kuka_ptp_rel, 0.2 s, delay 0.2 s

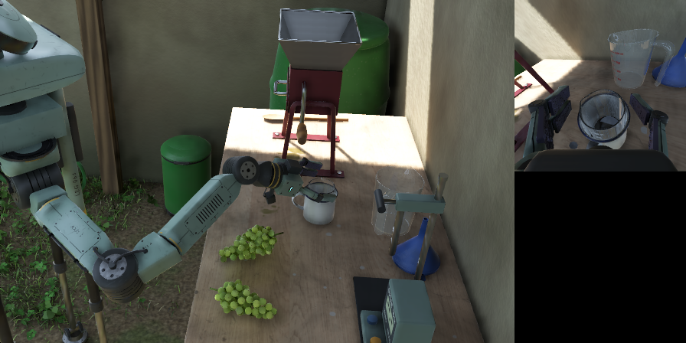R joints 2 78 -70 102 -130 50 -137, 655 573 105, 31 88 -36, 90 -39 -17, 96. Torso joints 589. Camera 1423 -375 927, -61 57 -55, 66 75 3

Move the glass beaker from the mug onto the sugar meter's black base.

PTP_REL {A1 -0.03, A2 -0.01, A3 -0.03, A4 -0.09, A5 0.01, A6 -0.05, A7 -0.04}
GRIP(61.9)
